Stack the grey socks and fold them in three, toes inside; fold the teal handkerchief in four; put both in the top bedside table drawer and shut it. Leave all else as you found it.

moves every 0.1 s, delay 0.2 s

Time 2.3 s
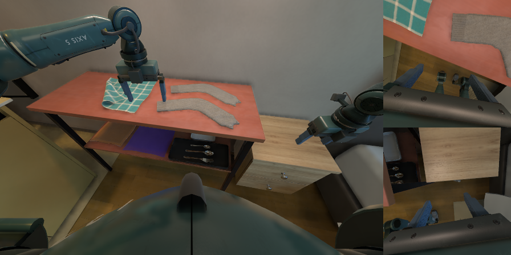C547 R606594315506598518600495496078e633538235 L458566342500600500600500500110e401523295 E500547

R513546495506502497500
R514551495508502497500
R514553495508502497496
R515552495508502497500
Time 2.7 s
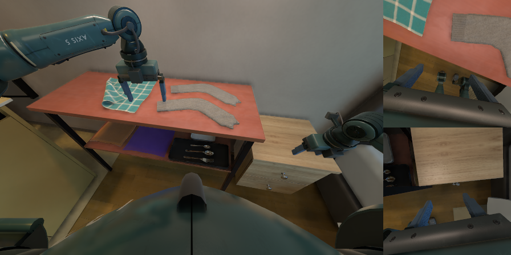C547 R611612313509596527599493493073e630558227 L458566342500600500600500500110e401523295 E500547

R515553495508501497500
R515553494508501498500
R514553495508502498493
R514552495508502497500
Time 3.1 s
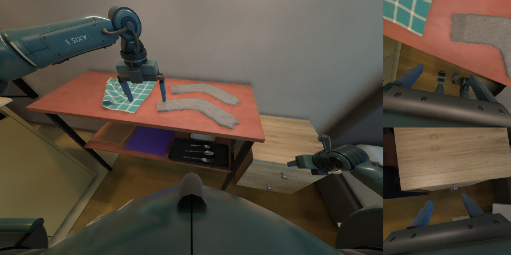C547 R617635311514592537599489490069e624570218 L458566342500600500600500500110e401523295 E500547

R514551495508502497500
R514549495508502497500
R514547495507501498500
R511537496506501498500
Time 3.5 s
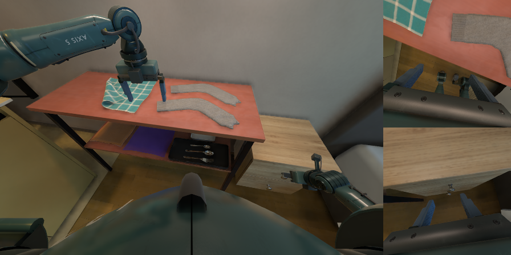C547 R623657309518586547598487486062e616582213 L458566342500600500600500500110e401523295 E500547

R508525498504501499500
R504513499502501499500
hold
hold
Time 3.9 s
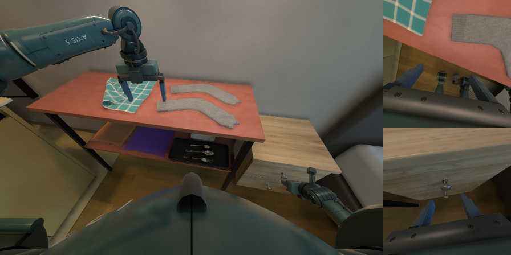C547 R628673307521582554598486483062e609590213 L458566342500600500600500500110e401523295 E500547

hold
R500500501
R501504504
R502509508500500500494
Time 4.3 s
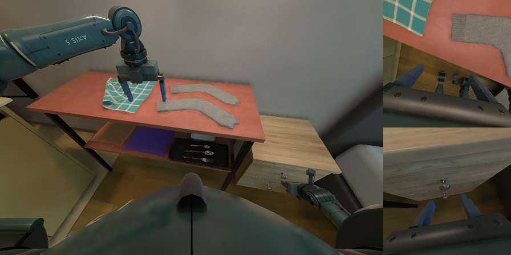C547 R628675307521581554597486483062e608591213 L458566342500600500600500500110e401523295 E500547

R504516513
R505520517501500501492
R505519520
R505515520
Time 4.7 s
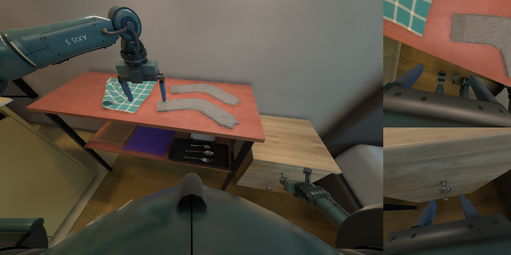C547 R629680311521581554598486483052e607593218 L458566342500600500600500500110e401523295 E500547

R504508517
R503502513
hold
R500500502
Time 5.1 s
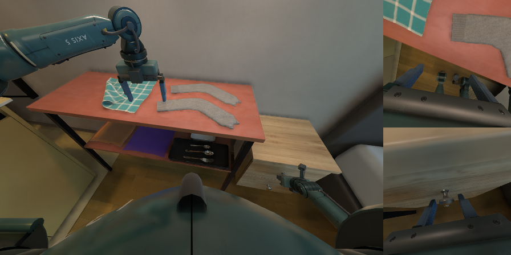C547 R631685319521581555598487483052e606596229 L458566342500600500600500500110e401523295 E500547

R500500500
R500500500500500500493
R500500500
hold
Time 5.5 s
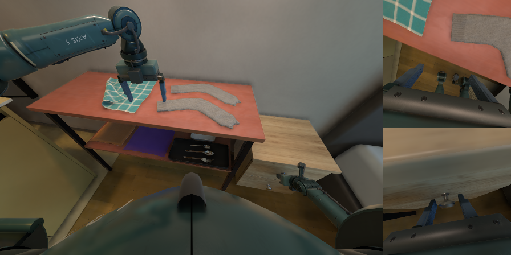C547 R631685320521581555598487483051e606596231 L458566342500600500600500500110e401523295 E500547

hold
R500500501500500500471
hold
hold
hold
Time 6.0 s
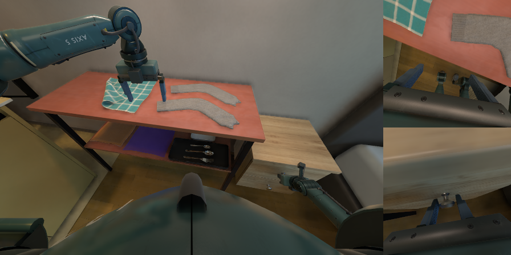C547 R631685320521581555598487483036e606596231 L458566342500600500600500500110e401523295 E500547

R500500500500500500490
R500500500500500500490
R500500500500500500490
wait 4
R499500495
R498500488
R496500475
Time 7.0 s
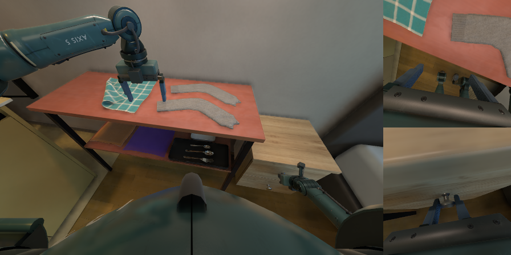C547 R631685320521581555598487483034e605596231 L458566342500600500600500500110e401523295 E500547

R493500464
R492501455
R491501453
R491501452
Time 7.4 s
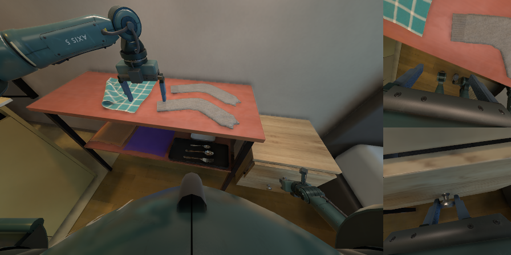C547 R630685313521581555597486483034e605596221 L458566342500600500600500500110e401523295 E500547

R491501452
R491502452
R490502451
R490502451
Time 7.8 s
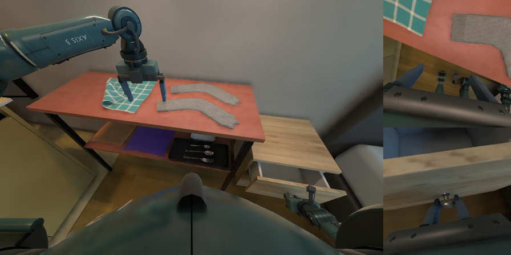C547 R626684291522581555597486482034e602593203 L458566342500600500600500500110e401523295 E500547

R491502453
R492502462
R494502473
R497502486
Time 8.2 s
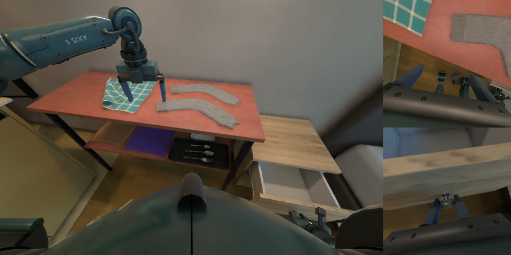C547 R623684273522580555597485482034e596588188 L458566342500600500600500500110e401523295 E500547

hold
hold
hold
hold
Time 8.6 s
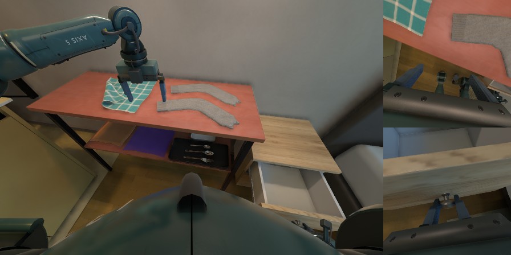C547 R621684263522580555597485482034e594586184 L458566342500600500600500500110e401523295 E500547

hold
R499501498500500502518
R498500497
R497495492500500502526
R496487487500499501500
R494480483498500501500
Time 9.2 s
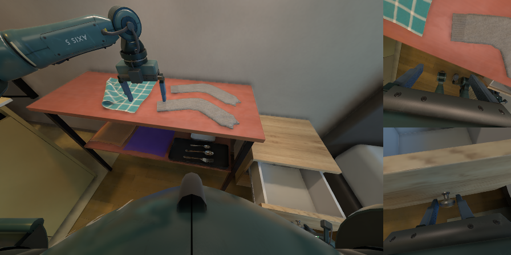C547 R621684262522581555597486482047e594585183 L458566342500600500600500500110e401523295 E500547

R491473485496500503500
R490467489492500505500
R489462495489501507500
R487459500487502509500e514474496
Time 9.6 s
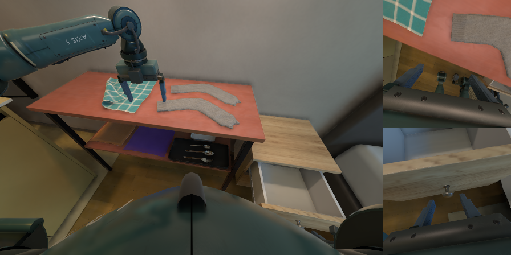C547 R618675256519584551598488483060e595577177 L458566342500600500600500500110e401523295 E500547

R484458504486501510500e498491493
R481459510487499509500e492505496
R479464519489498506500e491521505
R477469528492498503494e489536514
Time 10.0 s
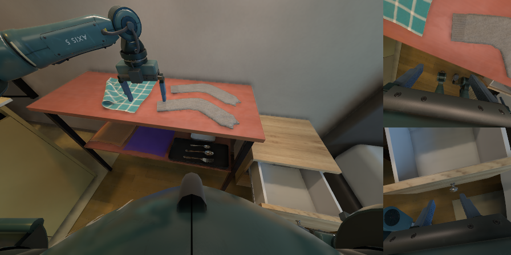C547 R613659256510593536598496482060e601566174 L458566342500600500600500500110e401523295 E500547

R475473534494498502500e495540525
R474474537494497501500e510531535
R473473538495497501500 L499500499
R474471535496497500495 L496503497501500500491
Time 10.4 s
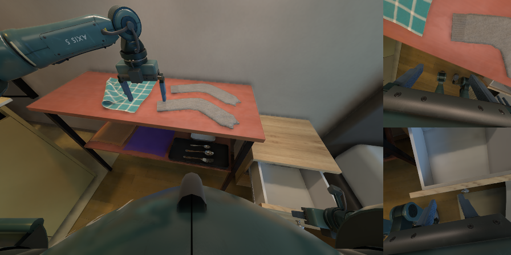C547 R602644269503597523599501486054e598578180 L458566342500600500600500500110e401523295 E500547

R475467531497497500500 L490505492502500500500
R476462528498497500500 L485507488503500500480
R477460525 L482509484504500500500
R477458525500498501500e520499551 L480510483505500500471
